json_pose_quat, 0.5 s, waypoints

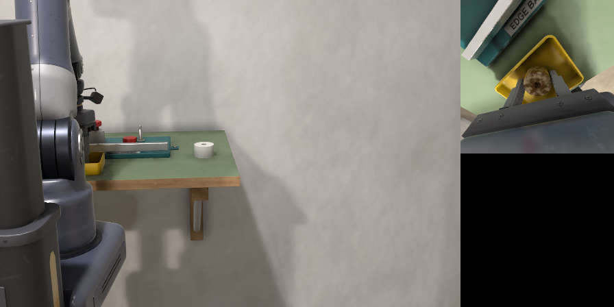R 402 75 23, 0 0 -100, -28 -96 0, 54. Camera -867 -366 406, 96 5 -27, 6 -100 0
{"arm": {"position": [0.402, 0.075, 0.023], "rotation": [0.001, 0.990, -0.141, 0.001], "gripper": 0.054}}

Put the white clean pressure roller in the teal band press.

{"arm": {"position": [0.403, 0.075, 0.036], "gripper": 0.062}}
